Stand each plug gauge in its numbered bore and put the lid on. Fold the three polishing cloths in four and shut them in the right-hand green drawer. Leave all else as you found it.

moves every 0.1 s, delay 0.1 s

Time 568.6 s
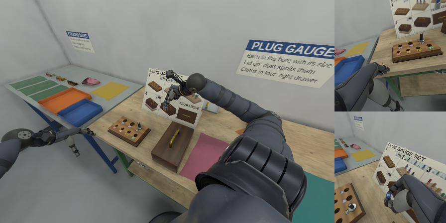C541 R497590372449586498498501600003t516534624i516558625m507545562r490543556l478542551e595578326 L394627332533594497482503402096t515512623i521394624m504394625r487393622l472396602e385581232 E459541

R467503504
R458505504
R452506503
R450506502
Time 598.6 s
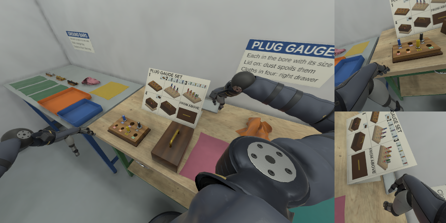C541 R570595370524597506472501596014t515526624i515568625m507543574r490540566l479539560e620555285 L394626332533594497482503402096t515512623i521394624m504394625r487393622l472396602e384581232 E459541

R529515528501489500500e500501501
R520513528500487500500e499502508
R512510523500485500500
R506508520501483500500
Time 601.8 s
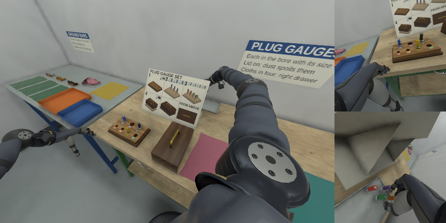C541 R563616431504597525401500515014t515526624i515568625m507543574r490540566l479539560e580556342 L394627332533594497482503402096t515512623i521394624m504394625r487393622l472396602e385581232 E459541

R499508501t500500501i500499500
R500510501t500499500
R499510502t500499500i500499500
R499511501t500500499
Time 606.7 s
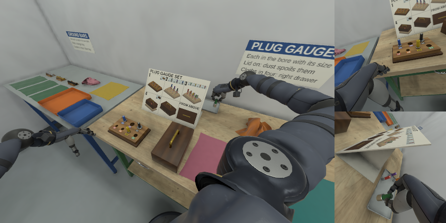C541 R583608401514597520418500557002t515535623i516560625m507545563r490542556l478542551e614552304 L394627332533594497482503402096t515512623i521394624m504394625r487393622l472396602e384581232 E459541

R504492477500517501500
R502492477500516501500
R501492478499516500500
R499492479499517500500
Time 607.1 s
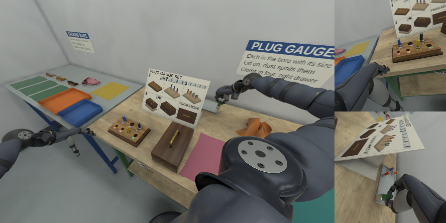C541 R584605391518597517434500575002t515535623i516560625m507545563r490542556l478542551e618546292 L394627332533594497482503402096t515512623i521394624m504394625r487393622l472396602e384581232 E459541

R497492481500517500500
R493492481500517500500
R486489476500515500500
R478486471500513500500
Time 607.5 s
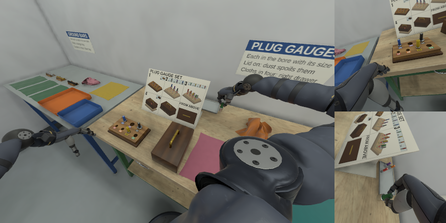C541 R583602383522597511455500589002t515535623i516560625m507545563r490542556l478542551e618539286 L394627332533594497482503402096t515512623i521394624m504394625r487393622l472396602e384581232 E459541

R470484472500512500500
R464484475499511500500e499501505
R461485477499510501500
R459486479499509501500
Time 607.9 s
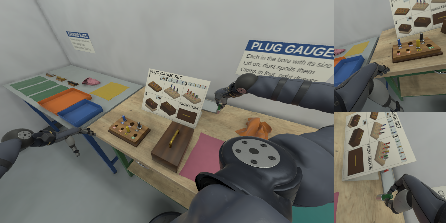C541 R571595371524597507471500596002t515535623i516560625m507545563r490542556l478542551e618536283 L394627332533594497482503402096t515512623i521394624m504394625r487393622l472396602e384581233 E459541

R458488482499509500500
R456489486500509500500
R454491492500507500500
R453494499499505500500
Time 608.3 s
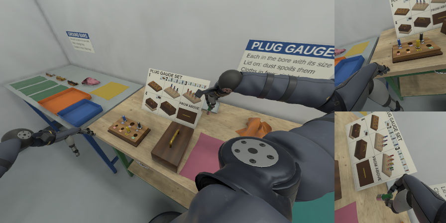C541 R553590363524597504485499599002t515535623i516560625m507545563r490542556l478542551e615538296 L394627332533594497482503402096t515512623i521394624m504394625r487393622l472396602e384580233 E459541

R453497505499503500500
R454499509
R454500511500501500500
R454501512500502500500
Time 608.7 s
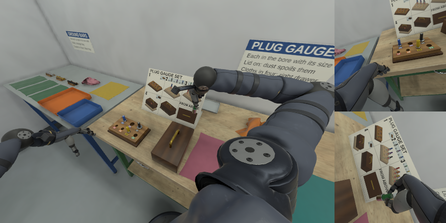C542 R534588364524597503490500599002t515535623i516560625m507545563r490542556l478542551e604548321 L394627332533594497482503402096t515512623i521394624m504394625r487393622l472396602e384580232 E459541

R454501511e449531543
R453502508e447525536
R453502503500498500500e449519529
R453504496500495500500e454512522
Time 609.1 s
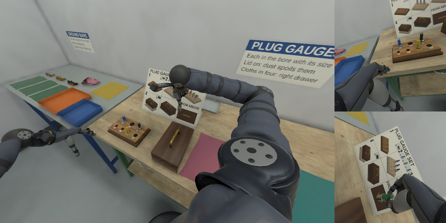C541 R514588369524597502492500600002t515535623i516560625m507545563r490542556l478542551e583562340 L394627332533594497482503402096t515512623i521394624m504394625r487393622l472396602e384580232 E459541

R454505489501491500500e463500516
R456506484501488500500e469492513
R458506480500486500500e470490511
R459507479500486500500e471493510
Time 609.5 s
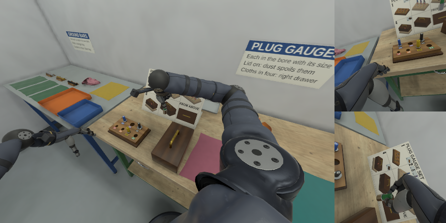C541 R494591366524597505480500598002t515535623i516560625m507545563r490542556l478542551e565564348 L394627332533594497482503402096t515512623i521394624m504394625r487393622l472396602e384581232 E459541

R458507478500486501500e469497508
R458507478500486501500e469495507
R459507478500486500500e466495505
R461508479500487500500e466501503
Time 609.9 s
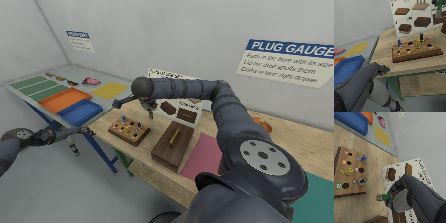C541 R476594357523597510460500592002t515535623i516560625m507545563r490542556l478542551e552561352 L394626332533594497482503402096t515512623i521394624m504394625r487393622l472396602e384580232 E459541

R464509481500488501500e469503501
R470511484499489501500
R479513489500493501500
R486516493500497500500
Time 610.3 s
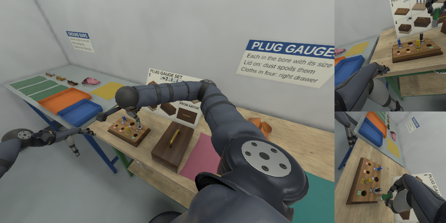C541 R461598349521597514444500583002t515535623i516560625m507545563r490542556l478542551e539562353 L394627332533594497482503402096t515512623i521394624m504394625r487393622l472396602e385580232 E459541

R491519496500499500500
R494521499
R496522499
R497520499
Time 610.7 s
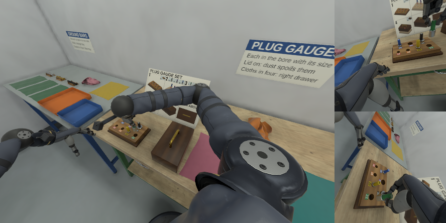C541 R456606347521597514442500581002t515535623i516560625m507545563r490542556l478542551e535566352 L394627332533594497482503402096t515512623i521394624m504394625r487393622l472396602e384580232 E459541

R498511500
R499504500
hold
hold
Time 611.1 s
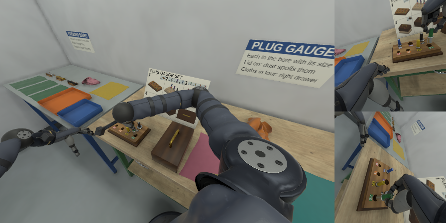C541 R455612347520597514442500581002t515535623i516560625m507545563r490542556l478542551e534569352 L394627332533594497482503402096t515512623i521394624m504394625r487393622l472396602e384580232 E459541

R500503500
R499506500
hold
hold
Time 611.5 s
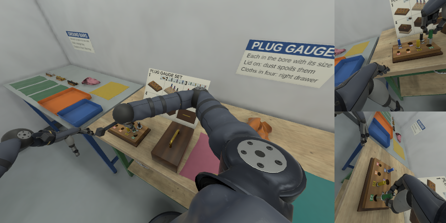C541 R455613347520597514442500581002t515535623i516560625m507545563r490542556l478542551e534570352 L394627332533594497482503402096t515512623i521394624m504394625r487393622l472396602e384580232 E459541

hold
R501501499
R501502499501500501500
R501503499502500501500
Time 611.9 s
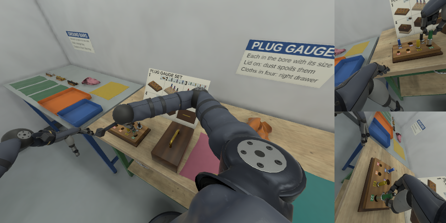C541 R455614347520597514442500581002t515535623i516560625m507545563r490542556l478542551e534570352 L394627332533594497482503402096t515512623i521394624m504394625r487393622l472396602e384580232 E459541

R501503499
R501504499
R500504500
R500504500
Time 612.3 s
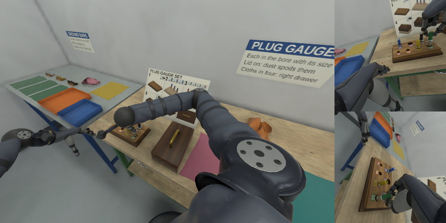C541 R455615347519597516442498581002t515535623i516560625m507545563r490542556l478542551e535571351 L394627332533594497482503402096t515512623i521394624m504394625r487393622l472396602e384580232 E459541

R500503500
R500503500
R500503500
R501504499
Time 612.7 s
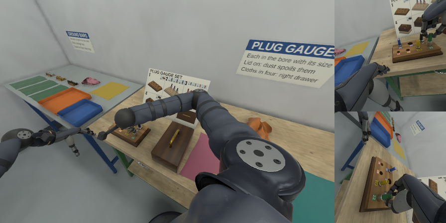C541 R455617347519597516442498581002t515535623i516560625m507545563r490542556l478542551e535572351 L394627332533594497482503402096t515512623i521394624m504394625r487393622l472396602e384580232 E459541

R501503499
R500502500
R500500500
hold
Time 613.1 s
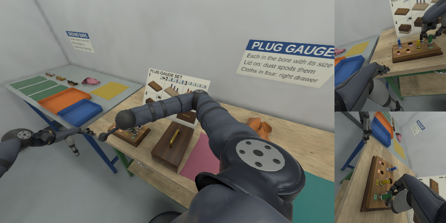C541 R455618347519597516442498581002t515535623i516560625m507545563r490542556l478542551e535572351 L394627332533594497482503402096t515512623i521394624m504394625r487393622l472396602e384580232 E459541

hold
R500501500
R500503500
R500505500
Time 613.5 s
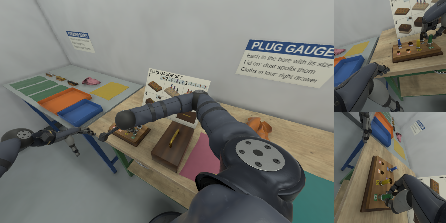C541 R455619347519597516442498581002t515535623i516560625m507545563r490542556l478542551e535572351 L394627332533594497482503402096t515512623i521394624m504394625r487393622l472396602e384580232 E459541

R499505499
R499504499
R500504499e499498500
hold
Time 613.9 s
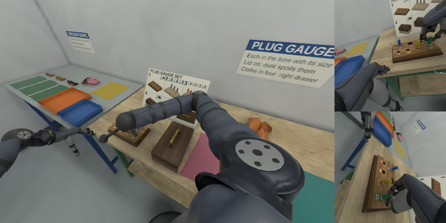C541 R455621347519597516442498581002t515535623i516560625m507545563r490542556l478542551e535573351 L394627332533594497482503402096t515512623i521394624m504394625r487393622l472396602e384580232 E459541

hold
hold
hold
hold
hold
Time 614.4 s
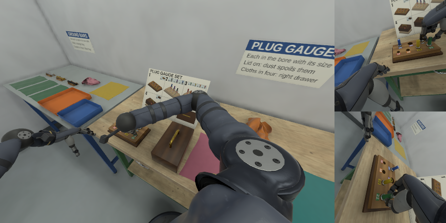C541 R455621347519597516442498581002t515535623i516560625m507545563r490542556l478542551e535573351 L394627332533594497482503402096t515512623i521394624m504394625r487393622l472396602e384580232 E459541

R500501500t501506498i501494498
Rt500499500i500499500
Rt500498500i500502500
Rt500498500i500502500
R500500500
hold
Rt500495500i499504500m500500502r500499502l500499501
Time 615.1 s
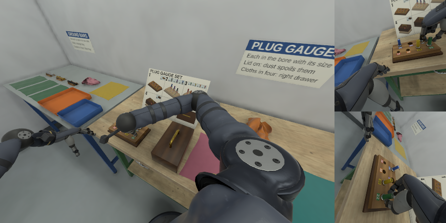C541 R455622347519597516442498581006t515533624i516562625m507545563r490542556l478542551e535573351 L394627332533594497482503402096t515512623i521394624m504394625r487393622l472396602e384580232 E459541

Rt500494500m500499505r500497503l501498505
Rt500494501i499504501m500499504r500498506l500499503
Rm499499507r500499504l501499506
Ri500501500r500500503l500499504
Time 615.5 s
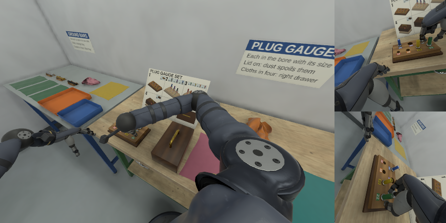C541 R455621347519597516442498581013t515527624i515567625m507544567r490540560l478540555e535573351 L394627332533594497482503402096t515512623i521394624m504394625r487393622l472396602e384580232 E459541

Rm500500505r500500502
Rr500500502l500499502
Rm500500502r500500502
Rm500500502r500500502
R500498500r500500502
R500494500
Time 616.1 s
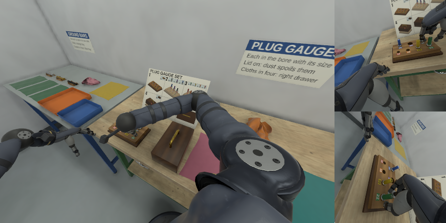C541 R455621347519597516442498581014t515526624i515568625m506543573r490540564l478539559e535573351 L394627332533594497482503402096t515512623i521394624m504394625r487393622l472396602e384580232 E459541

R500488500
R501480500
R504476501500501500500
R510475505500503501500
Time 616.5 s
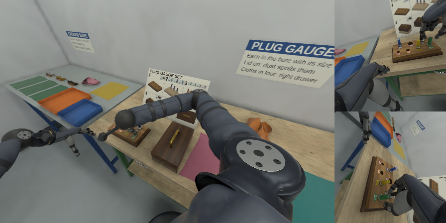C541 R455616347519597516442498581014t515526624i515568625m507543574r490540566l478539559e535571351 L394627332533594497482503402096t515512623i521394624m504394625r487393622l472396602e384580232 E459541

R520478510500506501500
R530480515499509501500
R537482518499511501500e532488500
R540483520499512501500e536489498
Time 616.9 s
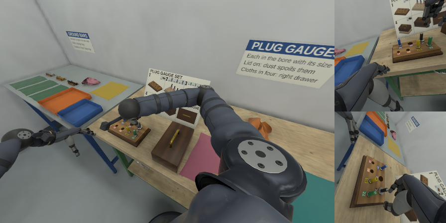C541 R463607350519597514449498586014t515526624i515568625m507543574r490540566l478539559e542567352 L394627332533594497482503402096t515512623i521394624m504394625r487393622l472396602e385580232 E459541

R541483521499513502500e539488496
R541484521499513502500
R540483520499512501500
R540483520498512501500
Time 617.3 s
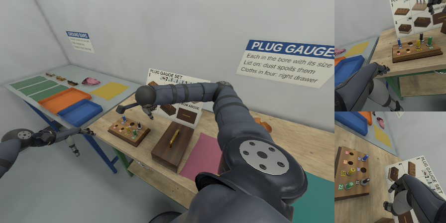C541 R480600359518598509466497594014t515526624i515568625m507543574r490540566l478539559e558562350 L394627332533594497482503402096t515512623i521394624m504394625r487393622l472396602e384580232 E459541

R541483520499513501500
R542484518499513501500
R544485514499511501500
R546488509499509501500
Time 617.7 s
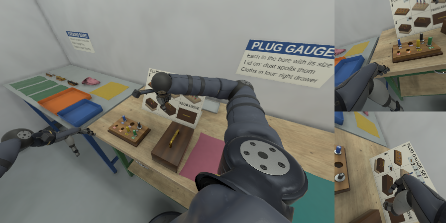C541 R498593367518598504484499599014t515526624i515568625m507543574r490540566l478539559e573559345 L394627332533594497482503402096t515512623i521394624m504394625r487393622l472396602e384580232 E459541

R547491502
R547494496
R547496491
R547498488500499500500
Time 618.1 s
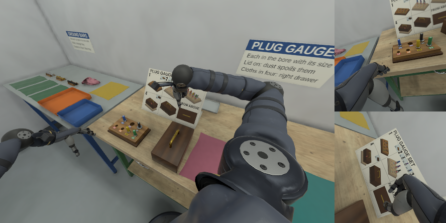C541 R518589368517599502492500600014t515526624i515568625m507543574r490540566l478539559e591555334 L394627332533594497482503402096t515512623i521394624m504394625r487393622l472396602e384580232 E459541

R547499487500498500500
R547500487e538494447
R547501491500498500500e534496443
R547504496499497500500
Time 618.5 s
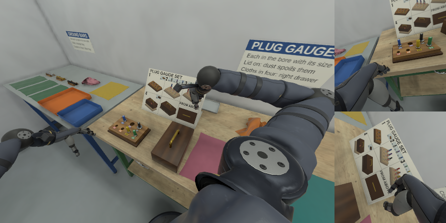C541 R538588363517599502490499599014t515526624i515568625m507543574r490540566l478539559e609551313 L394627332533594497482503402096t515512623i521394624m504394625r487393622l472396602e384580232 E459541

R547507503499495499500
R545509510500493500500
R544512516500491500500e510500461
R542514519500490500500e506502471
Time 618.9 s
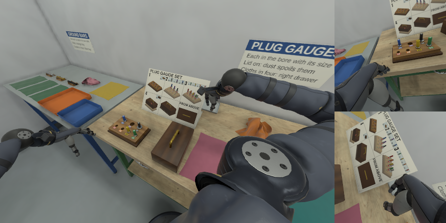C541 R558591364517599503482500598014t515526624i515568625m507543574r490540566l478539559e619549291 L394627332533594497482503402096t515512623i521394624m504394625r487393622l472396602e384580233 E459541

R540514522501490500500e504505480
R539515524501490500500
R534515526500489500500
R526515527500488500500
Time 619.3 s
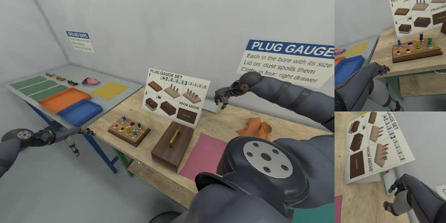C541 R575597373516599505468500595014t515526624i515568625m507543574r490540566l478539559e620550282 L394627332533594497482503402096t515512623i521394624m504394625r487393622l472396602e384580232 E459541

R515513525501486500500
R507510519501484500500
R502507514501483499500
R500505513501482499500
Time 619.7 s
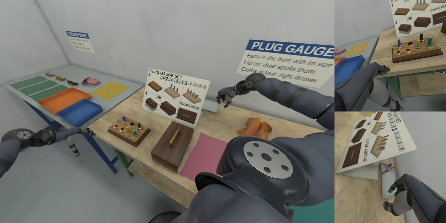C542 R583603384514599508450500586014t515526624i515568625m507543574r490540566l478539559e620551286 L394627332533594497482503402096t515512623i521394624m504394625r487393622l472396602e384580232 E459541

R499506513500482500500
R497506514500483500500
R495507515500483500500
R494507515500483500500
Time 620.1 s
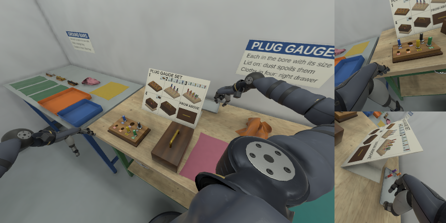C541 R582605390512599512429500571014t515526624i515568625m507543574r490540566l478539559e618554293 L394627332533594497482503402096t515512623i521394624m504394625r487393622l472396602e384580232 E459541

R494506515500483500500
R494506515500483500500
R493507515500482499500
R493507516500482500500
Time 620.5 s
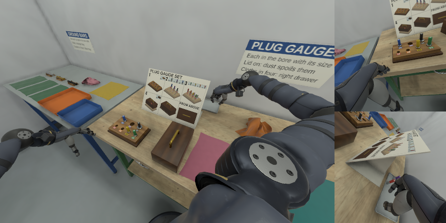C541 R580608396508599514414500550014t515526624i515568625m507543574r490540566l478539559e615557303 L394627332533594497482503402096t515512623i521394624m504394625r487393622l472396602e384580232 E459541

R493506516500483500500
R493506515500483500500
R492506514501483500500
R492505514501484500500
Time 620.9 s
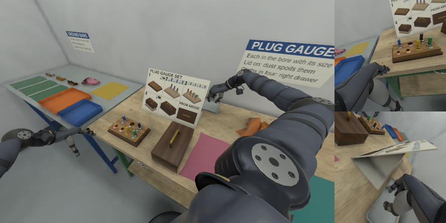C541 R576611403504599516404500526014t515526624i515568625m507543574r490540566l478539559e608557315 L394627332533594497482503402096t515512623i521394624m504394625r487393622l472396602e384580232 E459541

R491504514500487499500
R488504515500491499500
R485505516500495500500
R481505518500498500500
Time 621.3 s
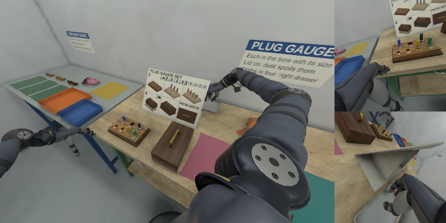C541 R572613409501599517400500507014t515526624i515568625m507543574r490540566l478539559e600556326 L394627332533594497482503402096t515512623i521394624m504394625r487393622l472396602e384580232 E459541

R479505518
R478504517
R482503513
R488501509
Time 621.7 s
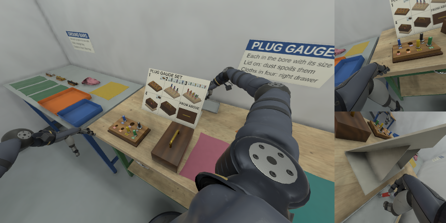C541 R564615417501599517400500505014t515526624i515568625m507543574r490540566l478539559e591555334 L394627332533594497482503402096t515512623i521394624m504394625r487393622l472396602e384580232 E459541

R494500505
hold
R499500500
hold
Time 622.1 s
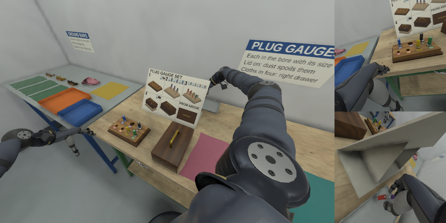C541 R560616420501599517400500505014t515526624i515568625m507543574r490540566l478539559e588555337 L394627332533594497482503402096t515512623i521394624m504394625r487393622l472396602e384580232 E459541

hold
R500502500
R500505500
R499508500
R499510500
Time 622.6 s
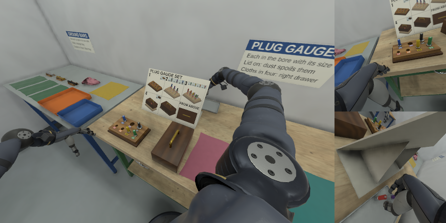C541 R560617420501599517400500505014t515526624i515568625m507543574r490540566l478539559e587556337 L394627332533594497482503402096t515512623i521394624m504394625r487393622l472396602e384580232 E459541

R499511500
R500510500
R500508500
R499506500
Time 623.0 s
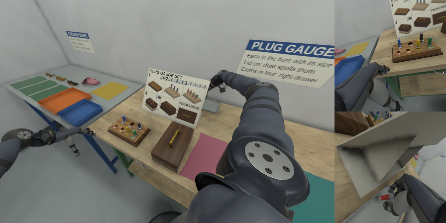C541 R560621420501599517400500505014t515526624i515568625m507543574r490540566l478539559e586557338 L394627332533594497482503402096t515512623i521394624m504394625r487393622l472396602e384580232 E459541

R499504500
hold
hold
hold
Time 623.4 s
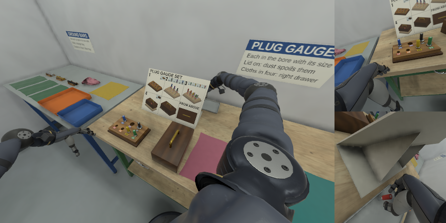C541 R559623420501599517400500505014t515526624i515568625m507543574r490540566l478539559e586557338 L394627332533594497482503402096t515512623i521394624m504394625r487393622l472396602e384580232 E459541

Rt500506500i500496500
hold
Ri500496500
Rt500505500i500495500
Rt500505500
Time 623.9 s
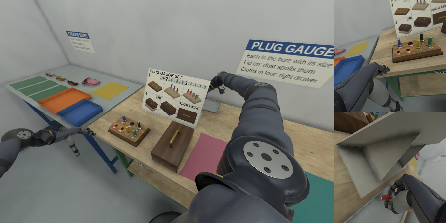C541 R559623420501599517400500505007t515531625i515564625m507543574r490540566l478539559e586557338 L394627332533594497482503402096t515512623i521394624m504394625r487393622l472396602e384580232 E459541

Rt500505500i500495500
Rt500501500
Rt501505498i501495498m500500499
Rt501510497i501491497m500500497r500501498l501501498
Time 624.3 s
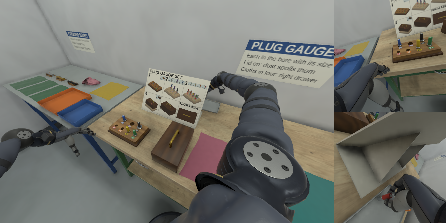C541 R559623420501599517400500505003t515534625i515561626m507543574r490540566l478539559e586557338 L394627332533594497482503402096t515512623i521394624m504394625r487393622l472396602e384580232 E459541

Rt502514495i502488496r500500497
Rm500500497l501501497
Rt501513496i502487496m500500497r500500497
Rt501513496m500500497r500500497l500500498
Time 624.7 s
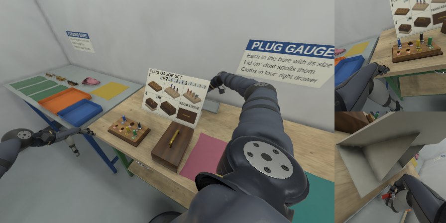C541 R559623420501599517400500505001t515536624i516560625m507543571r490540563l479540557e586557338 L394627332533594497482503402096t515512623i521394624m504394625r487393622l472396602e384580232 E459541

Ri502486495m500500497l500500498
Rm500500497r500500497l500500498
R500497500t501514495m500500497l500501498
R500494500m500500497r500501497l500501498
